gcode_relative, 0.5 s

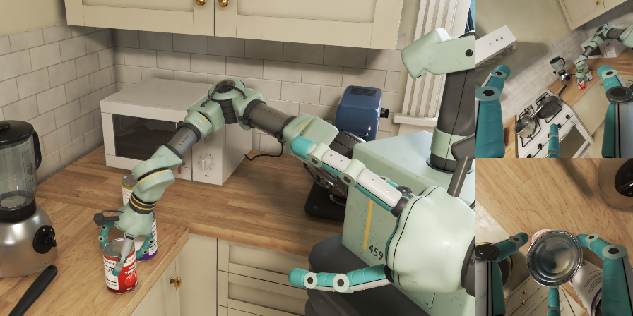R 440 -518 86, 33 -20 -92, -38 -92 7, 82, tips 0 -53 147, 41 23 147, -41 23 147. L 348 108 523, 29 -95 -7, -96 -29 -1, 142, tips 0 82 147, 71 -41 147, -71 -41 147. Camera 630 449 761, -42 -81 -40, -89 45 2

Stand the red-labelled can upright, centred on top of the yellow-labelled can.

T1 G91 G1 X-0.5 Y0.1 Z-8.4 A0.0 B0.0 C0.0 S56.9
T1 M100 (thumb) 0.0 21.5 -3.8
T1 M100 (index) -25.7 -14.5 -8.8
T1 M100 (middle) 25.1 -14.1 -8.9
T2 G91 G1 X0.1 Y0.4 Z-0.1
